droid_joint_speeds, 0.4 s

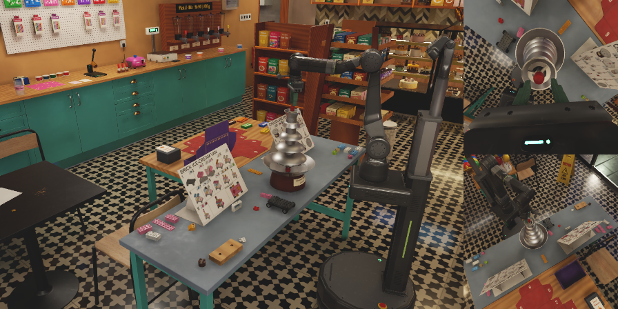R joints 0 19 69 0 93 155, 515 -61 499, 0 0 -100, 43 -90 0, 41. Torso joints 531. Base. Camera 239 1969 1093, 27 -87 -41, -96 -29 0

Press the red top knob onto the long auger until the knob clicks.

[0.48, -0.15, 0.03, 0.00, 0.11, -0.48, 0.00, 0.000, 0.000, 0.000, 0.000]
